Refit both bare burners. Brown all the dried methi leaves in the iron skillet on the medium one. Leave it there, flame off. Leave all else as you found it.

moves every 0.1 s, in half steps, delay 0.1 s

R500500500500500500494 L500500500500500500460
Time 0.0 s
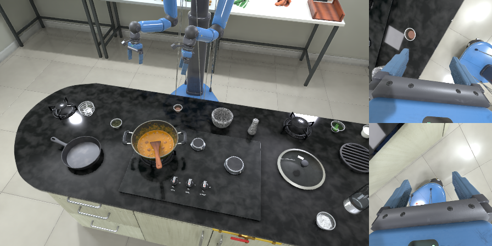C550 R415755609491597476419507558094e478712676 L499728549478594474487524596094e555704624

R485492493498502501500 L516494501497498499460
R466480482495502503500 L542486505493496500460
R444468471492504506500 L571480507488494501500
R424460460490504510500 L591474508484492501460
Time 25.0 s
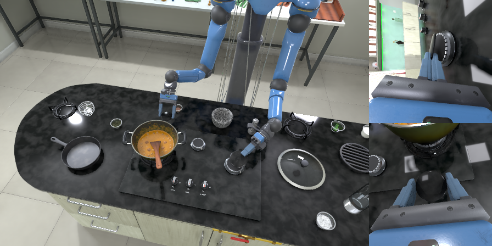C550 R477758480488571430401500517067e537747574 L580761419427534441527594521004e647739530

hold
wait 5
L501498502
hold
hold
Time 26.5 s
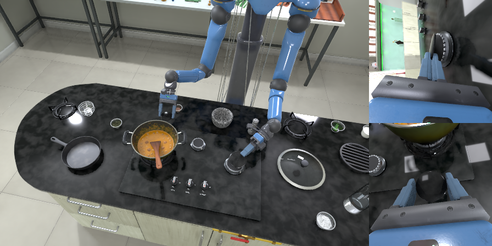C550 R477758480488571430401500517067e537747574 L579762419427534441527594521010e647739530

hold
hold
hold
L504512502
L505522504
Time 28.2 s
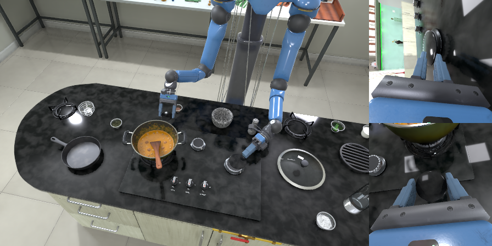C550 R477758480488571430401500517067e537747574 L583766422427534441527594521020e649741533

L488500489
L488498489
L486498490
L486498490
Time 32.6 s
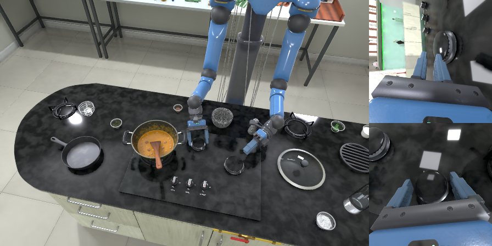C550 R524770442511570430401500484085e543743558 L582756421427534441527594521020e648740532

R496488522 L532478546508498502500
R496474529 L550470565513496501500
R498460536 L562466576514494503500
R500446539 L572470577515492504500
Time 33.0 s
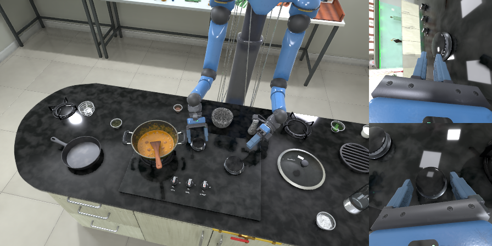C550 R523767446511570430401500484085e543744560 L589752429428537442526593527020e652744540

R503440544 L577472573517490503500
R509440559 L581476568517488503500
R515444572 L586478565517486503500
R520446579 L589480563517482503500
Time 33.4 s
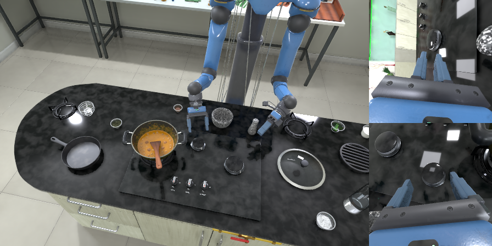C550 R524753458511570430401500484085e545747568 L608746447432543440520589541020e658749558

R519448577 L592480560516480506500
R516460562 L594482559517478508500
R509474542 L596486555517476508500
R505486521 L597488550517472508500
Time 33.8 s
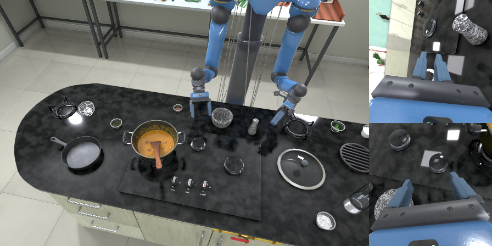C550 R528744472511570429401500484085e547748574 L625742459439547437510584553020e660750568

L598488547518470509500
L597488545518470509500
L594490542517468510500
L591492537515466511500
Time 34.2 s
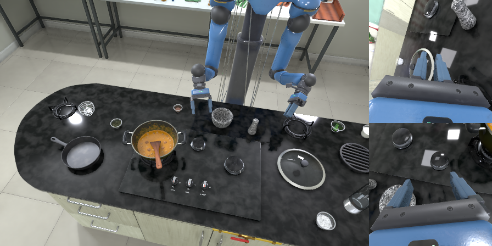C550 R528742475511570430401500484085e547748575 L649739471451552430489576564020e658750578

L587492535513466513500
L583494533513466513500
L582494531513466513500
L580494528512466514500
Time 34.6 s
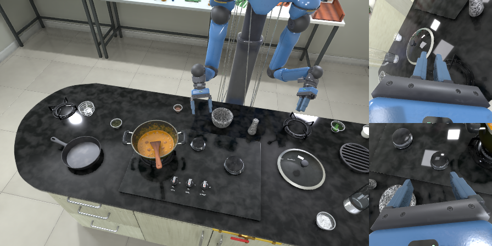C550 R528742475511570430401500484085e547748575 L665737478463555425468568566020e655750580

L579494526512466514500
L579494526512466514500
L579494526510466515500
L577494525509466516500
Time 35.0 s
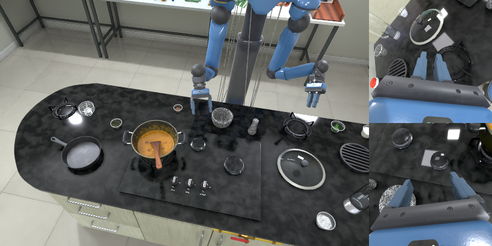C550 R528742475511570430401500484085e547748575 L684736485478559422443556559020e655750577

L576494523509466516500
L575494521509466516500
L574494520509466516500
L574494520509466516500
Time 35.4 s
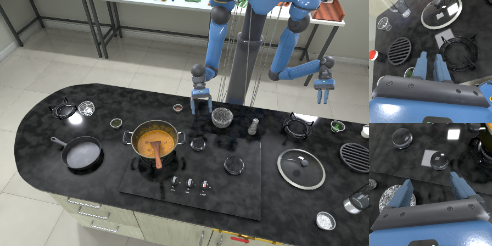C550 R528742475511570430401500484085e547748575 L699734490488561422425546547020e658750573

L574496520507466517500
L574496520505468518500
L575494517504468517500
L576492516505468518500
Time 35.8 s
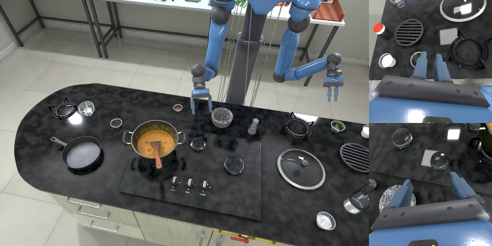C550 R528742475511570430401500484085e547748575 L715733494499564423410533528020e665750569

L578492512505468518500
L580494511504468519500
L581492508502468521500
L582490502502468521500
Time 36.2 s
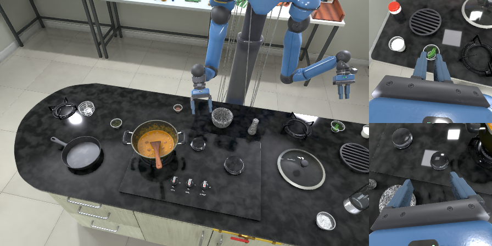C550 R528742475511570430401500484085e547748575 L732732497508567426402518506020e676748564

L580490496502472521500
L566490494502478518500
L548492492502484513500
L525494495
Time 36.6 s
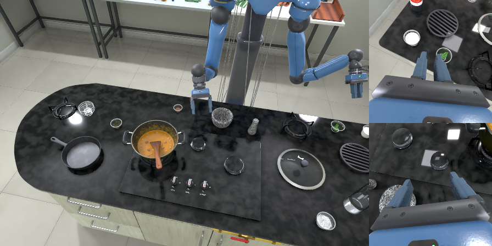C550 R528742475511570430401500484085e547748575 L749730497512570429401503486020e689745560

L507496500501496502500
L500498500500498500500
hold
hold
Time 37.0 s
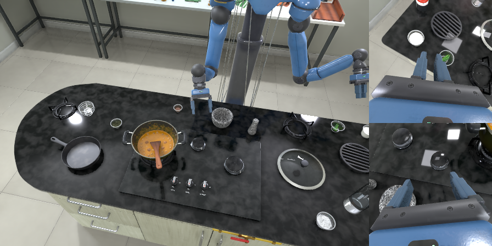C550 R528742475511570430401500484085e547748575 L752729496513571430402500482020e692743559

hold
hold
L498500501 B500498500
B500493500
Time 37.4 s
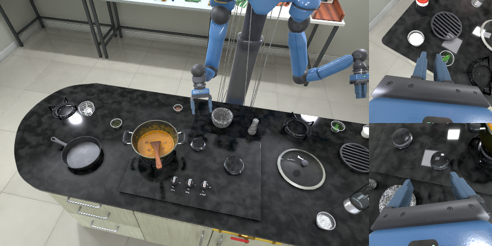C550 R528742475511570430401500484085e547748575 L752729496513570430402500482020e692743559

B500485500
B500476500
B500468500
B500461500
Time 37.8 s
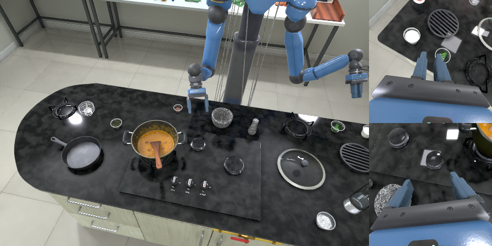C550 R521742476511570430401500484085e541748576 L745730497512571430402499482020e686743560

B500455501
B500450501
B500445500
B500442500
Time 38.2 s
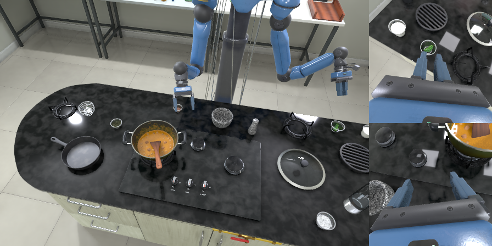C550 R498742480511570430401500484085e516748581 L722730502513571430402500482020e661743565

B500439500
B500437500
B500436500
B500437501
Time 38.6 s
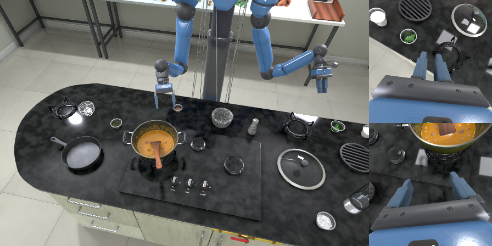C550 R474742485511570430401500484085e496748585 L698729506513570430402500482020e640743568

B500437501
B500440500
B500444500
B500448500
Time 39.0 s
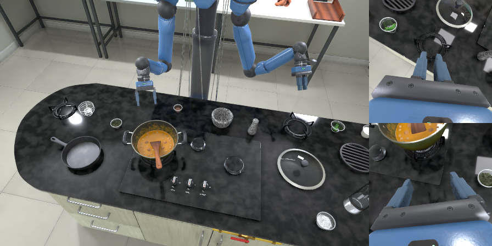C550 R447742490512570430401500484085e469748590 L671729511513570430402500482020e613743574

B500453500
B500460500
B500466500
B500473500
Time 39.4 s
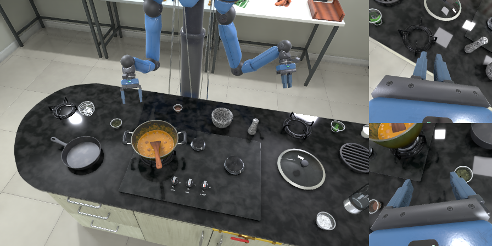C550 R428743493512570430401500484085e448748593 L651729515513570430402500481020e593744577

B500480500
B500489500
hold
hold
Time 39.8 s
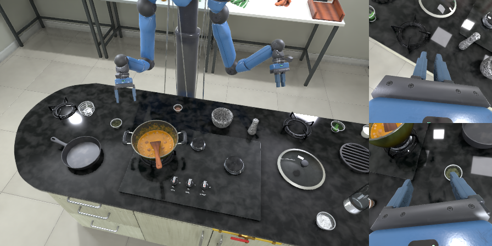C550 R420743495512570430401500484085e439748595 L644729516513570430402500481020e584744579

L523518487 B500500500
L537532472
L548544460
L557554452
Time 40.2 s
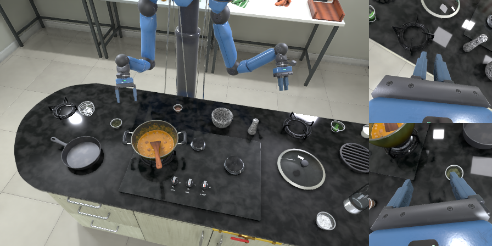C550 R421742494512570430401500484085e439748595 L652736511513571430402500482020e586742577

L566560448
L569562448500500500500
L567560449
L564556451
